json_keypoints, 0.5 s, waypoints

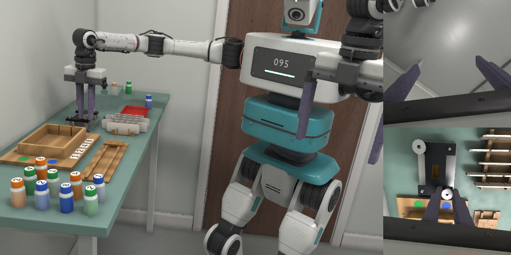R 487 -519 62, 0 0 -100, -56 83 0, 23. L 445 294 229, 0 0 -100, 0 100 0, 128. Base. Camera 1091 481 457, -71 -61 -34, -67 74 9
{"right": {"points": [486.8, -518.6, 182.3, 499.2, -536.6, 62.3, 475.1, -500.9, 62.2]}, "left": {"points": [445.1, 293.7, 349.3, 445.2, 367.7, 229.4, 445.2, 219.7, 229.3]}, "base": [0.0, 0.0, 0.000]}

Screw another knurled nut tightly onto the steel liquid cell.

{"right": {"points": [486.8, -518.7, 182.4, 506.4, -540.7, 62.5, 468.1, -497.0, 62.3]}, "left": {"points": [445.2, 293.7, 349.3, 445.3, 367.8, 229.3, 445.2, 219.8, 229.3]}}
